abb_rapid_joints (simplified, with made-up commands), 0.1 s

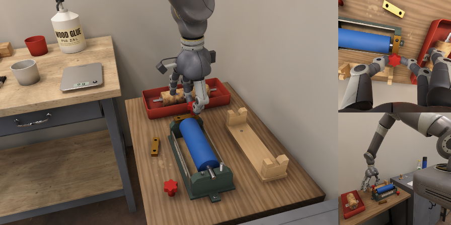R joints -5 49 11 95 -24 43 -81, 624 132 126, 0 1 -100, -4 100 1, 26, tips 0 -26 175, 30 95 176, 0 23 178, -30 95 176. Torso joints 942. Base. Camera 389 -478 564, 21 79 -58, 95 -30 -7
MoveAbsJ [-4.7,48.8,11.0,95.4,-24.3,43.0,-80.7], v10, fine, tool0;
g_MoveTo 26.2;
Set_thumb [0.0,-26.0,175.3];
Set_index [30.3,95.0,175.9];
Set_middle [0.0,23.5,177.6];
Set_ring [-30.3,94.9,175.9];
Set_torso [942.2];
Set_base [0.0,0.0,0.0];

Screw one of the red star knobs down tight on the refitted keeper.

MoveAbsJ [-10.0,48.3,4.3,95.5,-16.5,42.3,-56.7], v300, fine, tool0;
g_MoveTo 11.6;
Set_thumb [0.0,-4.5,167.0];
Set_index [30.3,94.8,176.0];
Set_middle [0.0,-10.4,162.6];
Set_ring [-30.3,94.7,176.0];
